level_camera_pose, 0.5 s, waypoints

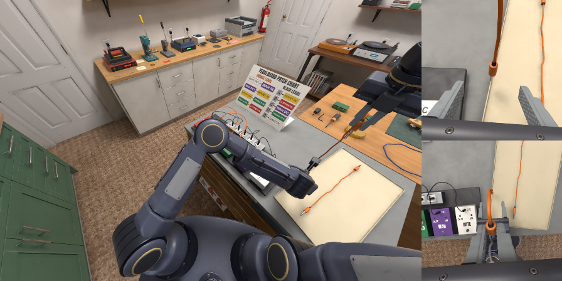R 404 262 280, 11 99 8, 65 0 -76, 13. L 396 581 276, 56 71 43, 61 0 -79, 75. Base. Camera 688, 0 77 64, 100 0 0
R601566320511599508565500424013 L599645319556571543561500421075 B500500500

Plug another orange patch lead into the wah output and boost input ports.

R601566320511599508565500424000
